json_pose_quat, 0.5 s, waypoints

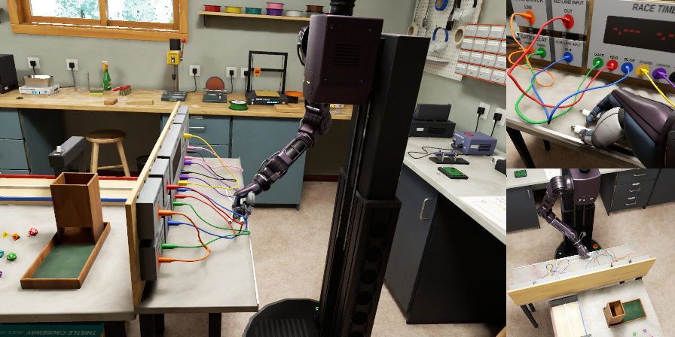R 285 -6 20, 11 55 -83, 99 -8 9, 6, tips 13 26 104, 13 53 105, 5 37 63, -8 34 56, -18 33 50. Base. Camera 353 1037 611, -9 -92 -38, -100 7 6
{"arm": {"position": [0.285, -0.006, 0.020], "rotation": [0.169, -0.693, -0.658, -0.243], "gripper": 0.006, "thumb": [0.013, 0.026, 0.104], "index": [0.013, 0.053, 0.105], "middle": [0.005, 0.037, 0.063], "ring": [-0.008, 0.034, 0.056], "little": [-0.018, 0.033, 0.050]}, "base": [0.000, 0.000, 0.000]}

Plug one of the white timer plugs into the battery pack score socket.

{"arm": {"position": [0.288, -0.007, 0.009], "gripper": 0.008, "thumb": [0.013, 0.025, 0.104], "index": [0.013, 0.054, 0.105], "middle": [0.005, 0.037, 0.062], "ring": [-0.008, 0.034, 0.055]}}
